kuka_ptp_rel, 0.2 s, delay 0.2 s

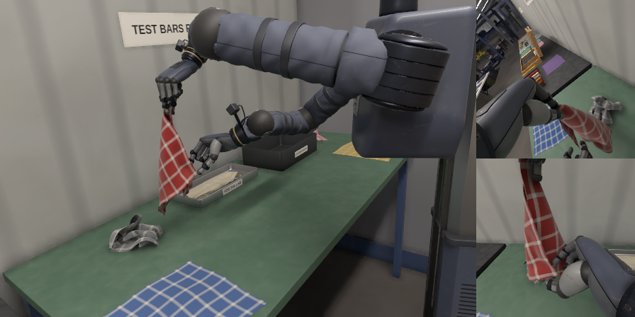R joints 44 31 -67 119 -4 -76 119, 552 -26 217, 47 55 -69, 85 -50 17, 16, tips 15 25 124, 15 68 125, 6 43 74, -10 40 66, -21 39 60. L joints 106 -7 -96 64 67 -113 122, 604 -22 385, 15 8 -99, -50 -85 -14, 0, tips 15 -41 126, 16 -54 126, 6 -45 63, -10 -43 56, -22 -42 51. Torso joints 788. Base. Camera 156 809 530, 29 -90 -31, -96 -28 -9

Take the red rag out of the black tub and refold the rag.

R: PTP_REL {A1 -0.16, A2 -0.47, A3 -0.12, A4 -0.96, A5 -0.38, A6 0.56, A7 0.09}
R: GRIP(15.7)
L: GRIP(0.3)
